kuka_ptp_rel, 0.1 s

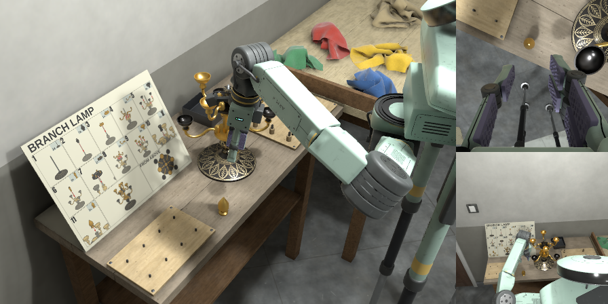R joints -84 112 63 119 63 96 -46, 598 104 211, 13 1 -99, 5 -100 0, 43. Torso joints 610. Base. Camera 404 1016 981, 17 -75 -64, -97 -24 2

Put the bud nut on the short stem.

PTP_REL {A1 1.40, A2 -0.84, A3 3.86, A4 -0.17, A5 1.64, A6 -1.05, A7 -4.26}
GRIP(45.8)
